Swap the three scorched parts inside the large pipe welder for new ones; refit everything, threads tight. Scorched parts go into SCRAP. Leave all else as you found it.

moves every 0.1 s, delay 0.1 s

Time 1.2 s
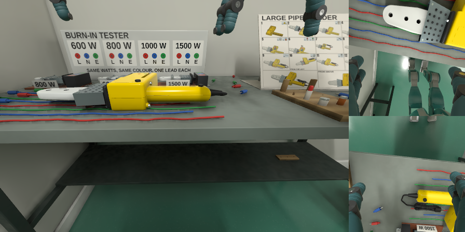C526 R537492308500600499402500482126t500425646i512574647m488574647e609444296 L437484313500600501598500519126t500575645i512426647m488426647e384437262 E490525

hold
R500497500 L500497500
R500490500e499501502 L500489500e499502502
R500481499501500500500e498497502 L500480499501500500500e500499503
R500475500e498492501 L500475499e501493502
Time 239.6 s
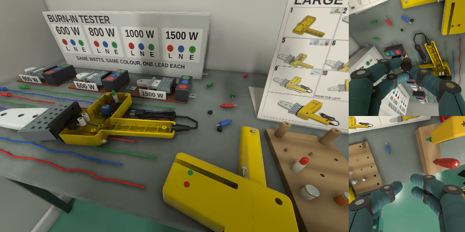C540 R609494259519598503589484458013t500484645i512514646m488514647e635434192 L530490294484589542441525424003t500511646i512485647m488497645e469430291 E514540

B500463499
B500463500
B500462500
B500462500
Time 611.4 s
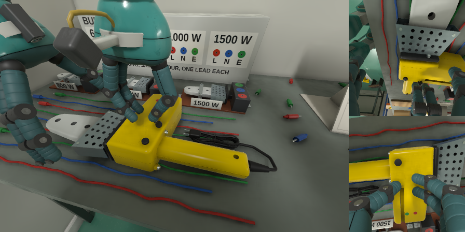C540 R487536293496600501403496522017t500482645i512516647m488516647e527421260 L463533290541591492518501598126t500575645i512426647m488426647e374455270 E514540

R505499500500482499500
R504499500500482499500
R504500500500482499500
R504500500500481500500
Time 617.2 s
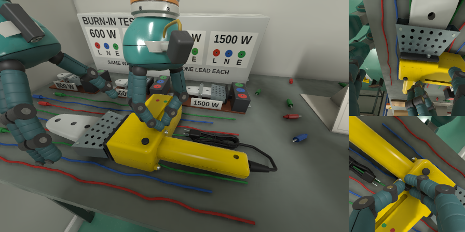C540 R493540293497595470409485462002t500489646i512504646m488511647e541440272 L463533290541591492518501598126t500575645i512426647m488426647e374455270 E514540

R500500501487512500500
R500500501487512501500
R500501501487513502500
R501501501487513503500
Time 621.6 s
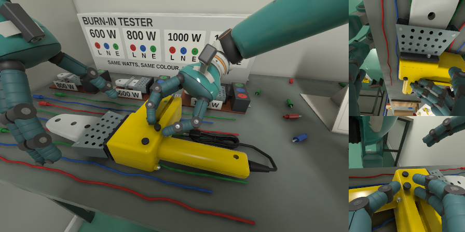C540 R494542293435538434424464553018t500482646i512517647m488517647e558482273 L463533290541591492518501598126t500575645i512426647m488426647e374455270 E514540

hold
R500499500
R500498500
hold
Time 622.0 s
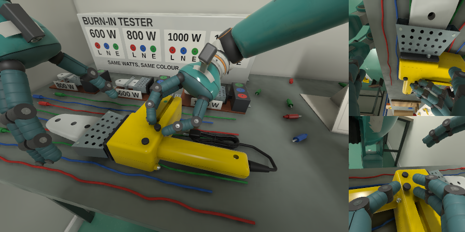C540 R494541293435538434424464553018t500482646i512517647m488517646e558481273 L463533290541591492518501598126t500575645i512426647m488426647e374455270 E514540

hold
hold
R500497500
R500493500
R500490500
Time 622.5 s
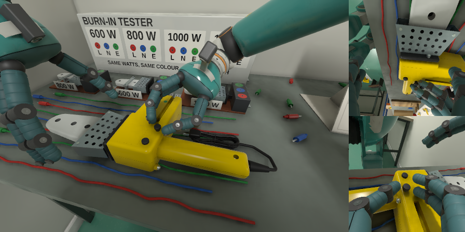C540 R494540293436538434424464553018t500482646i512517647m488517646e559479274 L463533290541591492518501598126t500575645i512426647m488426647e374455270 E514540

R500489500
R500484500
R500479500
R500478500
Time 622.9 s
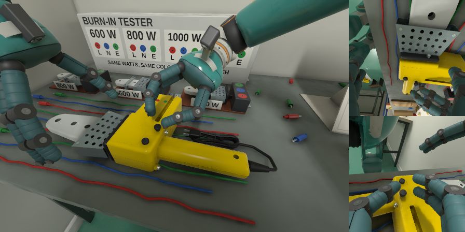C540 R494533293435538434424464553018t500482646i512517647m488517646e562474274 L463533290541591492518501598126t500575645i512426647m488426647e374455270 E514540

R500481500
R500489500
hold
hold
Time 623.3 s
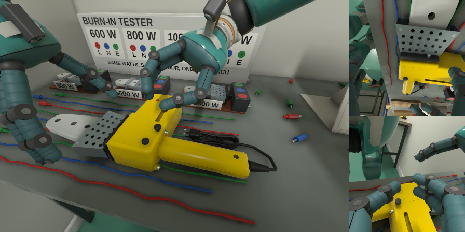C540 R494527293435538434424464553018t500482646i512517647m488517646e564470274 L463533290541591492518501598126t500575645i512426647m488426647e374455270 E514540

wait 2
Rt500492503i500508503m500508503
Rt500474505i500527505m500526505
Rt500458504i500544503m500543503
Rt500453497i500545498m500545498
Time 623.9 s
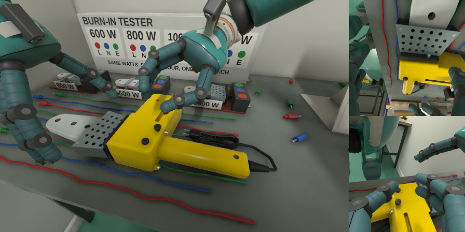C540 R494527293435538434424464553062t500460651i512539652m488539652e564470274 L463533290541591492518501598126t500575645i512426647m488426647e374455270 E514540

Ri500535495m500535495
Rt500481495
hold
hold
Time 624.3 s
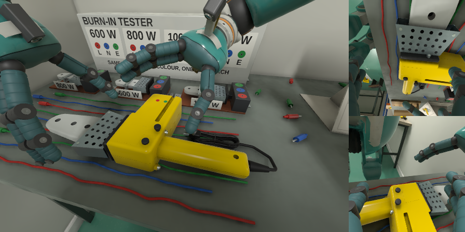C540 R494527293435538434424464553126t500427646i512572647m488572647e564470274 L463533290541591492518501598126t500575645i512426647m488426647e374455270 E514540

hold
R500500500503499499500t500504500i500496500m500496500
R500500500506498498500t500512500i500488500m500489500
R499500500508498498500m500489500
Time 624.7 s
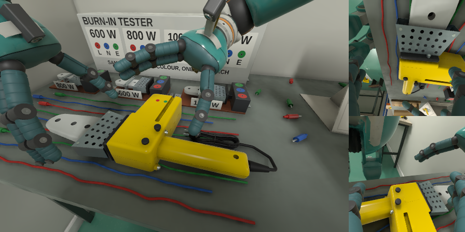C540 R494528293436541434423463552126t500428646i512571647m488571647e564468275 L463533290541591492518501598126t500575645i512426647m488426647e374455270 E514540

R499501500508498498500t500510499i500490499m500490499
R500501500508498497500t500507499i500491499m500490499
R500500500509498496500t500506500i500490500m500489500
R499500500509497496500t500505500i500489500m500488500
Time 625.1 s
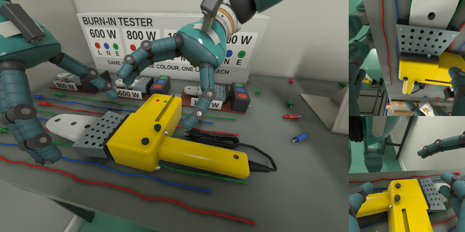C540 R493528293440551438420460544099t500441645i512557647m488557646e565462275 L463533290541591492518501598126t500575645i512426647m488426647e374455270 E514540

R499500500509497497500t500506500i500488500m500488498
R499501500509497497500t500507500i500489496m500488494
R500500500509497497500t500508500i500489491m500487489
R499500500509497496500t500509500i500487485m500487486
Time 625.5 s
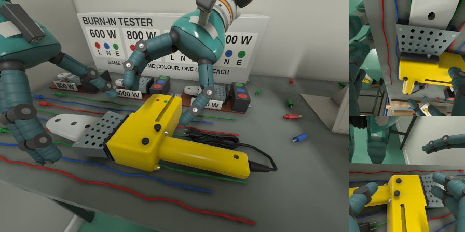C540 R493529293447563444416458533075t500449646i512541643m488539641e565456274 L463533290541591492518501598126t500575645i512426647m488426647e374455270 E514540

R499500500509497496500t500509496i500488487m500489489
R499500500508496496500t500509493i500489492m500490494
R499501500508496496500t500509489i500490497m500491498
R499501499509496496500t500512487i500489499m500488500
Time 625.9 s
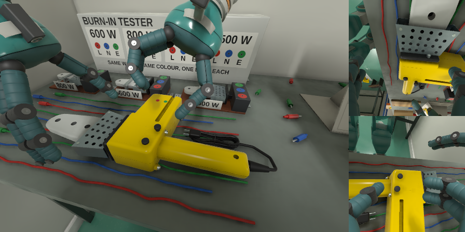C540 R493529293454573450411460523049t500461639i512527631m488526631e563449274 L463533290541591492518501598126t500575645i512426647m488426647e374455270 E514540

R499500500509496496500t500511490i500488500m500489500e493482498
R499500500509496496500t500509495i500495500m500495500
R499501500509495496500t500506498i500495500m500496500
R499500500509495495500t500505500i500497500
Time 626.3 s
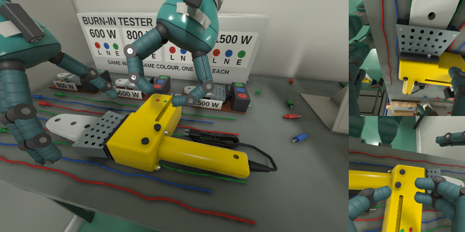C540 R493529293461582458408463512028t500472630i512518631m488517631e561442273 L463533290541591492518501598126t500575645i512426647m488426647e374455270 E514540

R499501499509496495500t500508500
R498501499508496495500
R498501499508495495500t500506500
R499500500508495495500t500505500
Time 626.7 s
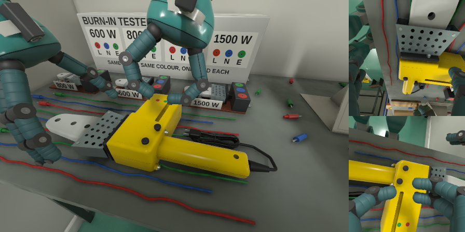C540 R492530293471590467405469500019t500480630i512515631m488515631e556436271 L463533290541591492518501598126t500575645i512426647m488426647e374455270 E514540

R499500500508495495500t500500499m500499500
R498501499508494494500t500503498i500497498m500497498
R498501499508495494500t500502500i500500499m500500499
R499501499508495494500t500504499i500498499m500498499
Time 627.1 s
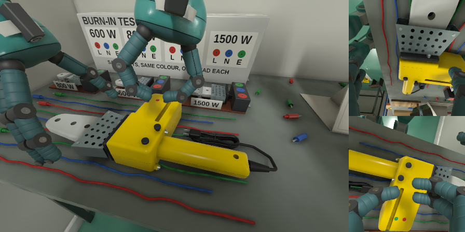C540 R492530293481595477403478489014t500483629i512514630m488514630e550430269 L463533290541591492518501598126t500575645i512426647m488426647e374455270 E514540

R499501499508494494500t500501501i500501501m500501501
R499501499508494494500i500501501m500501501
R499501500508495494500
R499501499507495494500
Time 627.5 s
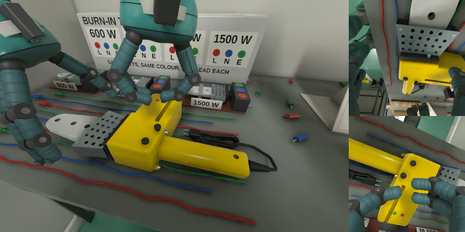C540 R492531293490599486403487480013t500484629i512514630m488514630e542424266 L463533290541591492518501598126t500575645i512426647m488426647e374455270 E514540

R498502499506495495500
R499503500505496496500
R499504500503498497500
R500504500502499498500
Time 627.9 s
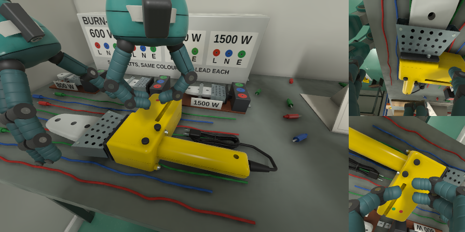C540 R492532293497600494404496473014t500484629i512515631m488515631e536422264 L463533290541591492518501598126t500575645i512426647m488426647e374455270 E514540

R500505500502499498500
R500505500502498498500
R499505499502498498500
R499505499
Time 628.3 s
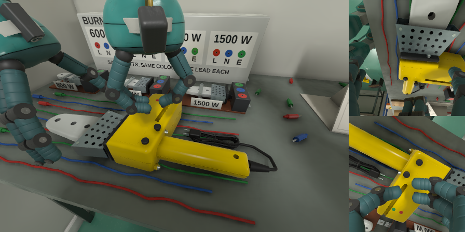C540 R492534293501600497404500471014t500484629i512515631m488515631e533422263 L463533290541591492518501598126t500575645i512426647m488426647e374455270 E514540

R500505500502499499500
R500505500502498498500
R500505500502498498500
R500505500502499498500
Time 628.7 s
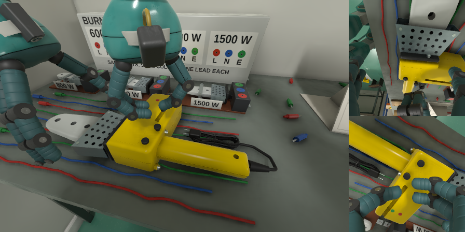C540 R492536293503600500405503468014t500484629i512515631m488515631e530423263 L463533290541591492518501598126t500575645i512426647m488426647e374455270 E514540

R500505499501499498500
R500503499501499499500
hold
hold
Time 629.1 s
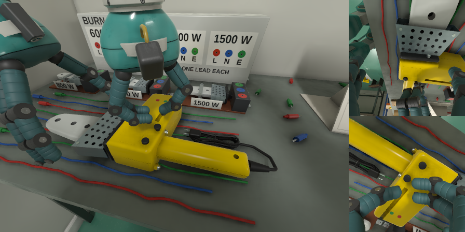C540 R492538293505600502406505467014t500484629i512515631m488515631e528423262 L463533290541591492518501598126t500575645i512426647m488426647e374455270 E514540

hold
R500504500
R500508500
R500510500
R500509500
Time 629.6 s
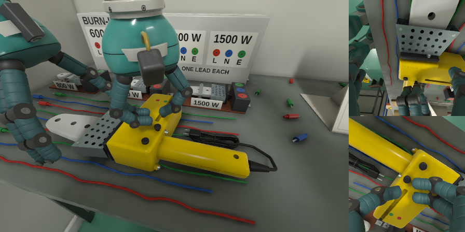C540 R492541293505600502406505467014t500484629i512515631m488515631e527425263 L463533290541591492518501598126t500575645i512426647m488426647e374455270 E514540

R500506500
hold
hold
R500500500499500500500
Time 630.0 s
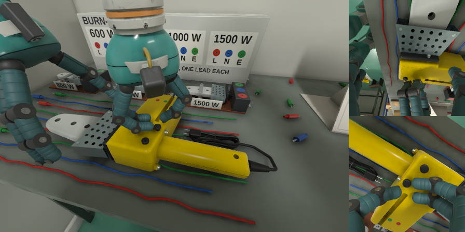C540 R492542293505600502406505467014t500484629i512515631m488515631e526426263 L463533290541591492518501598126t500575645i512426647m488426647e374455270 E514540

hold
R500500501500500500500
hold
hold
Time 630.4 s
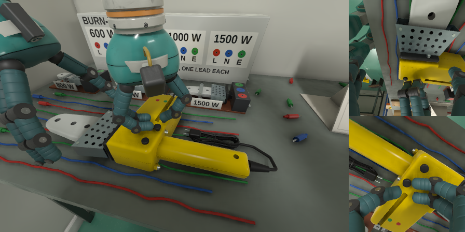C540 R492542293505600502406505467014t500484629i512515631m488515631e527426263 L463533290541591492518501598126t500575645i512426647m488426647e374455270 E514540

R500502500
R500504500
R500505500
R500505500
R500504499
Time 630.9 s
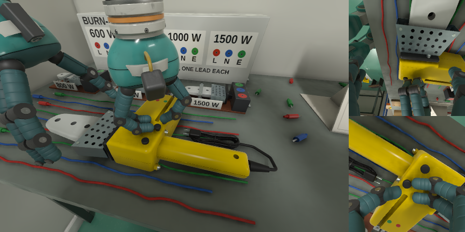C540 R492544293505600502406505467014t500484629i512515631m488515631e526428264 L463533290541591492518501598126t500575645i512426647m488426647e374455270 E514540

R500504499
R500504500
R500503500
R500502500
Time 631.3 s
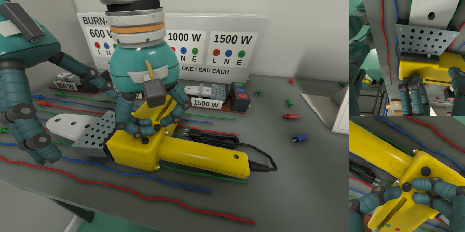C540 R492546293505600502406505467014t500484629i512514630m488514630e526428264 L463533290541591492518501598126t500575645i512426647m488426647e374455270 E514540

hold
R500501500
Ri500501501
Rm500501501
R500499500
R500498501501500500500i500502501
R500497501i500501501
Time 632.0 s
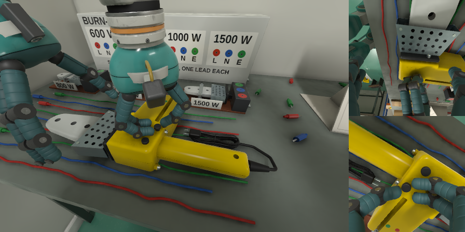C540 R492545293505600502406505467014t500484629i512515631m488515631e526428264 L463533290541591492518501598126t500575645i512426647m488426647e374455270 E514540

R500496500
hold
Ri500499500
hold
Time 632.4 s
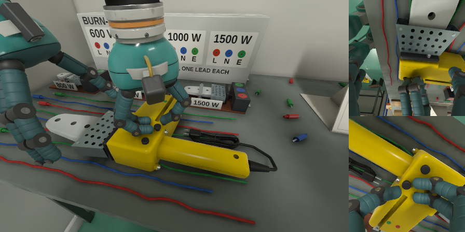C540 R492544293505600502406505467014t500484630i512515631m488515631e526427263 L463533290541591492518501598126t500575645i512426647m488426647e374455270 E514540

hold
Rt500505500i500494500m500495500
hold
Ri500494500m500494500
Rt500504500i500494499m500494499
Rt500498500i500499499m500494500
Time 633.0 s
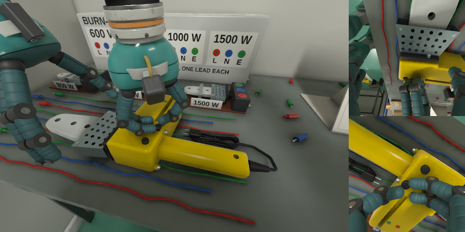C540 R492544293505600502406505467005t500488630i512510632m488509631e526427263 L463533290541591492518501598126t500575645i512426647m488426647e374455270 E514540

Rt500499500i500498499m500499500
Rt500502498i500497498m500499499
Rt500506497i500495498m500498498
Rt500507496i500494497m500497497
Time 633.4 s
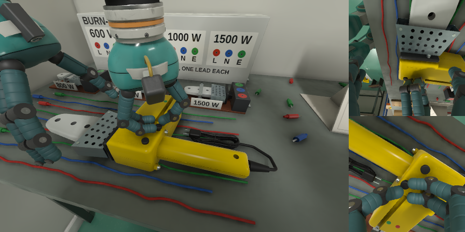C540 R492544293505600502406505467002t500488629i512509631m488506630e526427263 L463533290541591492518501598126t500575645i512426647m488426647e374455270 E514540

hold
Rt500506496i500493497m500497499
hold
hold
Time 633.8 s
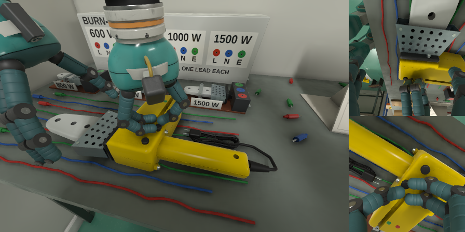C540 R492544293505600502406505467000t500489629i512509631m488503628e526427263 L463533290541591492518501598126t500575645i512426647m488426647e374455270 E514540

Rt500503499i500496499m500500499
Rt500499500i500499500m500501500
Rt500498500i500501500m500503500
Rt500497500i500503500m500504501
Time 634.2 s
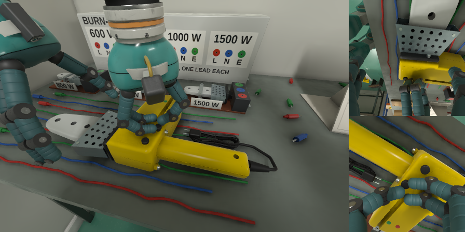C540 R492544293505600502406505467002t500488629i512510632m488503628e526427263 L463533290541591492518501598126t500575645i512426647m488426647e374455270 E514540

Rt500496499i500504499m500505500
Rt500495500i500506499m500508501
Rt500497500i500504499m500508501
Rm500507502
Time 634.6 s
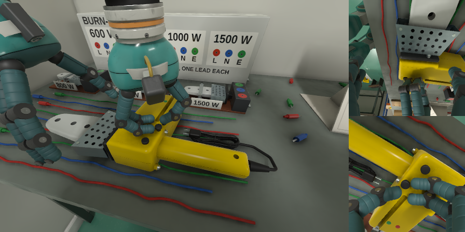C540 R492544293505600502406505467014t500483629i512515631m488512629e526427263 L463533290541591492518501598126t500575645i512426647m488426647e374455270 E514540

hold
hold
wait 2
R501500500
R502500500
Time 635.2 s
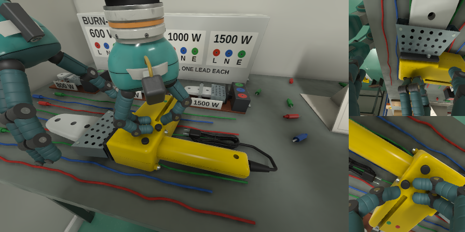C540 R492544293505600502406505467016t500483629i512516630m488515630e526427263 L463533290541591492518501598126t500575645i512426647m488426647e374455270 E514540

R502500500
hold
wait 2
Rt500506500i500495500m500496500
hold
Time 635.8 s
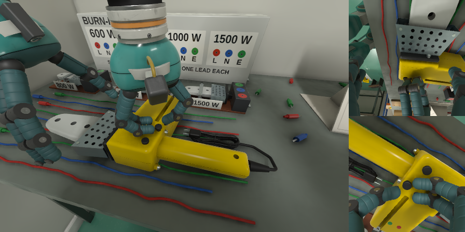C540 R492544293505600502406505467014t500484629i512515630m488514630e526427263 L463533290541591492518501598126t500575645i512426647m488426647e374455270 E514540

Ri500495500m500496500
Rt500504500i500495500m500496500
Rt500498500i500500501m500496500
Ri500501500m500496501
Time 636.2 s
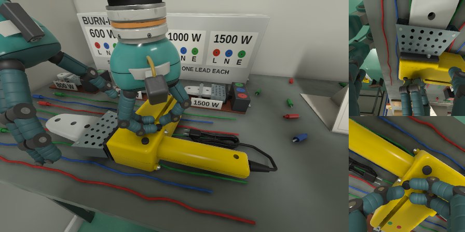C540 R492544293505600502406505467006t500487630i512511631m488509630e526427263 L463533290541591492518501598126t500575645i512426647m488426647e374455270 E514540

Rm500496501
Rt500501500i500499499m500501500
Rt500503499i500497499m500500499
Rt500504500i500496500m500497500
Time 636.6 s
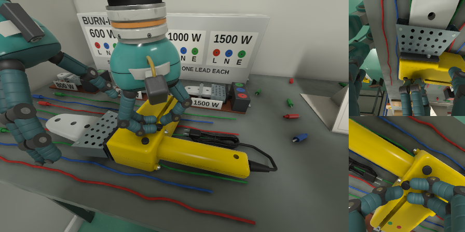C540 R492544293505600502406505467005t500487629i512511631m488508630e526427263 L463533290541591492518501598126t500575645i512426647m488426647e374455270 E514540

Rt500501500i500498500
Rt500502499i500499499m500499499
Rt500504497i500498498m500499498
hold
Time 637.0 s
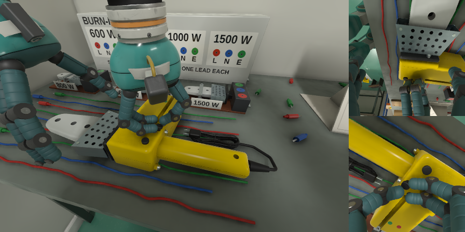C540 R492544293505600502406505467003t500488630i512511630m488505630e526427263 L463533290541591492518501598126t500575645i512426647m488426647e374455270 E514540

Rt500505498i500496499
Rt500504498m500499500
hold
hold
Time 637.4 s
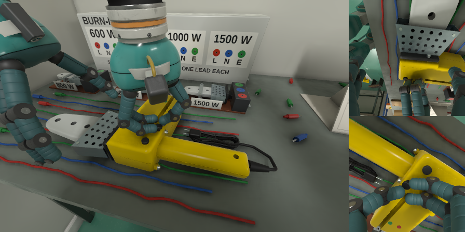C540 R492544293505600502406505467002t500489629i512511631m488504629e526427263 L463533290541591492518501598126t500575645i512426647m488426647e374455270 E514540

Rt500503499i500497499
Rt500501500i500499500
Rt500499500i500501500m500501500
Rt500498500i500502500m500503500
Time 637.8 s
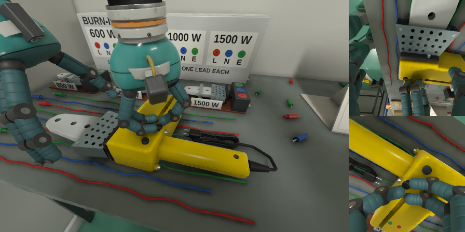C540 R492544293505600502406505467003t500488630i512511631m488504629e526427263 L463533290541591492518501598126t500575645i512426647m488426647e374455270 E514540

Rt500496500i500504500m500505500
Rt500495500i500505500m500506500
Rt500497500i500502500m500508501
Ri500501500
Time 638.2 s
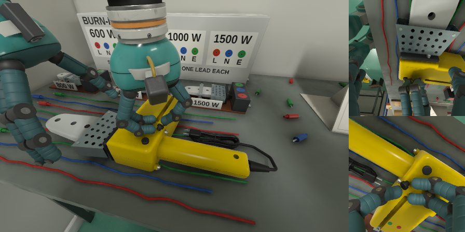C540 R492544293505600502406505467013t500484630i512515631m488511630e526427263 L463533290541591492518501598126t500575645i512426647m488426647e374455270 E514540

Rm500505501
hold
hold
hold
R500497500
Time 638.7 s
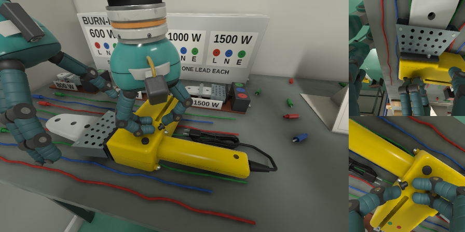C540 R492544293505600502406505467015t500484630i512515631m488515630e526427263 L463533290541591492518501598126t500575645i512426647m488426647e374455270 E514540

R500494500m500501500
R501493500499501501500
R501494500498502503500
R501496500495504506500
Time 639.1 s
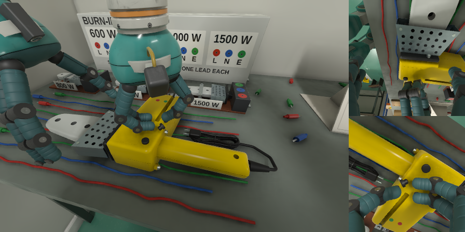C540 R492541293502600500405502469015t500484630i512515631m488515630e529426264 L463533290541591492518501598126t500575645i512426647m488426647e374455270 E514540

R501498500492507509500
R502498500491508511500
R502498500490508511500
R502498499489509511500
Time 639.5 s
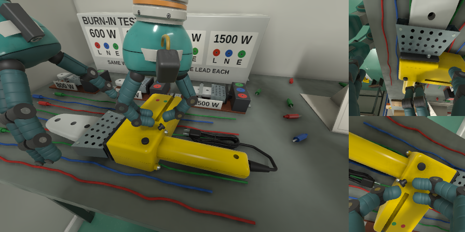C540 R493541293485598486403483482015t500484630i512515631m488516630e543430269 L463533290541591492518501598126t500575645i512426647m488426647e374455270 E514540

R501498499489509511500
R501498500489509510500
R502499500488508510500
R502499500488508510500
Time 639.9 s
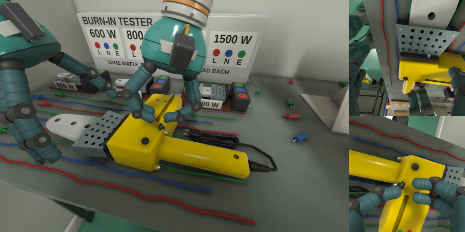C540 R493540292467590472406466500015t500484630i512515631m488516630e556438272 L463533290541591492518501598126t500575645i512426647m488426647e374455270 E514540

R502498500487508509500
R502498500487508509500
R501499499487507509500
R501499499486507509500
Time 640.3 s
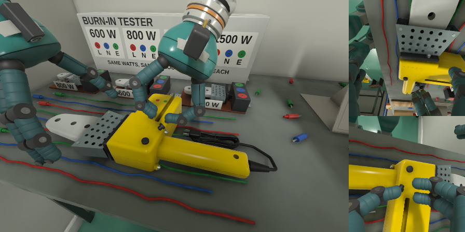C540 R493539292454580462411457516015t500484630i512515631m488516630e565449273 L463533290541591492518501598126t500575645i512426647m488426647e374455270 E514540

R501499500486507508500
R502499500486506508500
R502499500486506508500
R501500499486506508500
